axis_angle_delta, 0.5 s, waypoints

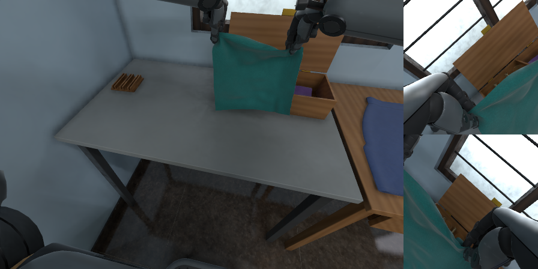R 683 -133 289, 16 3 -99, 97 15 16, 0, tips 17 43 121, 24 57 125, 6 54 123, -14 43 56. L 694 88 301, 11 -1 -99, -98 15 -11, 0, tips 15 -40 124, 24 -51 125, 6 -47 123, -14 -43 56. Base. Head 12 49. Camera 127 16 509, 65 13 -75, 20 -98 0

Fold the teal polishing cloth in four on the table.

right position: 1.4 -0.4 -2.4; rotation: 0.16 -0.66 -0.73 1.8; gripper: 0.0; thumb: 0.3 1.9 -0.9; index: -0.1 -1.3 -0.5; middle: 0.0 -0.9 -0.5; ring: 0.0 0.0 0.0
left position: 1.5 -0.1 -0.9; rotation: -0.15 -0.99 0.03 1.4; thumb: 0.6 -3.1 -1.4; index: -0.2 1.7 -0.7; middle: 0.0 1.1 -0.7; ring: 0.0 0.0 0.0
base: 0.0 0.0 0.0
head: 0.0 -0.1
